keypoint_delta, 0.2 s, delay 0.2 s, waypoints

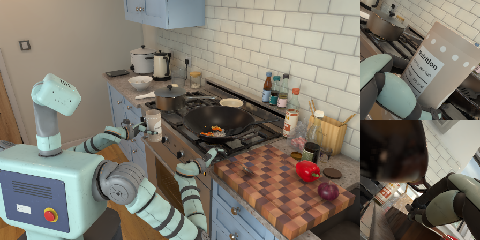R 167 674 1011, 76 49 43, 42 -87 24, 0, tips 13 35 105, 18 43 106, 4 45 105. L -125 582 1111, 98 21 -4, -3 -2 -100, 52, tips 12 -7 104, 18 -71 105, 4 -73 105. Camera 721, -1 44 90, 100 3 0

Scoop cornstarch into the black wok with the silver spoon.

R501499501500502498500502498t506531484i497474484m500491495 L500500500501500515500500486t501483499i499510499m500507499
